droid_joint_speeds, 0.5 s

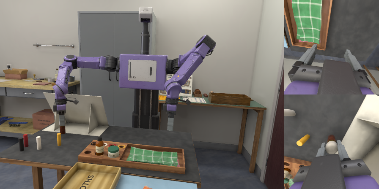R joints 110 78 45 102 -71 -75 102, 441 -435 96, 0 0 -100, -85 -53 0, 38. L joints 132 33 24 113 -51 -52 -26, 453 228 152, -1 0 -100, -100 -3 1, 94. Torso joints 831. Base. Camera 1502 260 533, -96 -18 -20, -19 98 3

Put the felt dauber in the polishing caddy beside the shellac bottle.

[-0.20, -0.66, 0.23, -0.26, 0.24, 0.05, 0.12, 1.00, 0.01, 0.00, 0.00, 0.01, 0.00, 0.00, 0.01, 0.00, 0.000, 0.000, 0.000, 0.000]
